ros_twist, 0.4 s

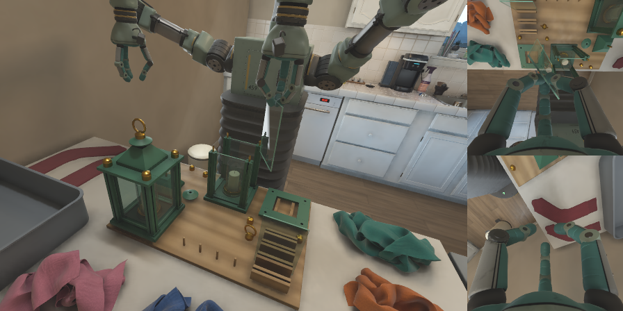R 370 -372 361, 0 0 -100, 55 -83 0, 34, tips 0 -25 146, 22 13 146, -22 13 146. L 452 107 392, -1 1 -100, 51 -86 -1, 0, tips 0 9 146, 4 -4 145, -5 -4 144. Base. Camera 963 186 530, -83 -27 -50, -36 93 9

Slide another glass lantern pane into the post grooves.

right_twist: {linear: {x: 0.000, y: 0.000, z: 0.000}, angular: {x: 0.00, y: 0.00, z: 0.00}}
right_gripper: {position: 0.035}
right_thumb: {thumb_x: 0.000, thumb_y: 0.000, thumb_z: 0.000}
right_index: {index_x: 0.000, index_y: 0.000, index_z: 0.000}
right_middle: {middle_x: 0.000, middle_y: 0.000, middle_z: 0.000}
left_twist: {linear: {x: -0.162, y: -0.083, z: -0.018}, angular: {x: -0.03, y: -0.03, z: -1.05}}
left_gripper: {position: 0.019}
left_thumb: {thumb_x: 0.000, thumb_y: 0.000, thumb_z: 0.000}
left_index: {index_x: 0.000, index_y: 0.000, index_z: 0.000}
left_middle: {middle_x: 0.000, middle_y: 0.000, middle_z: 0.000}
cmd_vel: {linear: {x: 0.000, y: 0.000}, angular: {z: 0.000}}
